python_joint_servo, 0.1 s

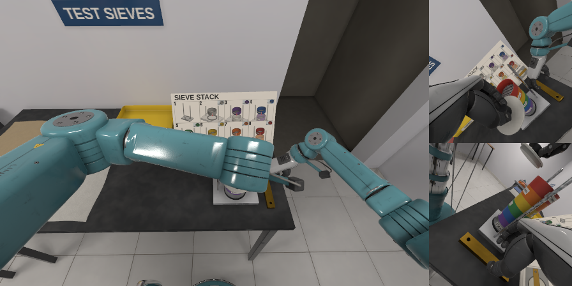R joints 40 31 -40 66 81 -76 -81, 473 -214 847, 0 0 -100, -2 100 0, 42, tips 15 18 124, 21 76 125, 4 76 125. L joints 78 3 -89 113 39 -106 100, 374 -64 1043, 0 0 -100, -100 4 0, 15, tips 15 -31 125, 21 -61 126, 4 -61 125. Torso joints 393. Base. Head 0 48. Camera 120 0 1448, 67 0 -74, 0 -100 0
right.servo_j([0.706, 0.537, -0.691, 1.150, 1.417, -1.324, -1.408])
right.gripper.move(0.042)
right.move_thumb(0.015, 0.018, 0.124)
right.move_index(0.021, 0.076, 0.125)
right.move_middle(0.004, 0.076, 0.125)
left.servo_j([1.366, 0.048, -1.545, 1.973, 0.685, -1.842, 1.743])
left.gripper.move(0.015)
left.move_thumb(0.015, -0.031, 0.125)
left.move_index(0.021, -0.061, 0.126)
left.move_middle(0.004, -0.061, 0.125)
torso.move(0.393)
base.move(0.000, 0.000, 0.000)
head.move(0.001, 0.839)

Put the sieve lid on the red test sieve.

right.servo_j([0.708, 0.535, -0.692, 1.144, 1.416, -1.324, -1.407])
right.gripper.move(0.043)
left.servo_j([1.417, 0.013, -1.575, 1.875, 0.724, -1.782, 1.756])
left.gripper.move(0.000)
left.move_thumb(0.018, -0.053, 0.117)
left.move_index(0.020, -0.045, 0.120)
left.move_middle(0.004, -0.055, 0.122)
